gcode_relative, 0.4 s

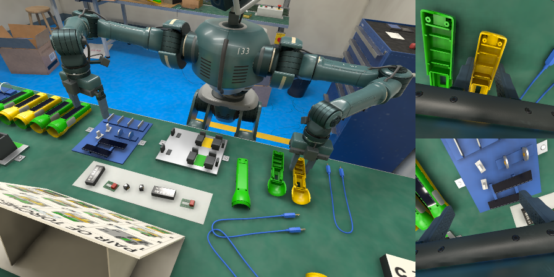R 413 -361 129, 0 -1 -100, 16 99 -1, 110. L 341 327 21, 5 0 -100, 0 100 0, 35. Base. Camera 894 137 571, -72 -16 -67, -27 96 6

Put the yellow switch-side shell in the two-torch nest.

T2 G91 G1 X-2.4 Y-32.9 Z67.6 A0.1 B2.1 C-9.5 S31.6
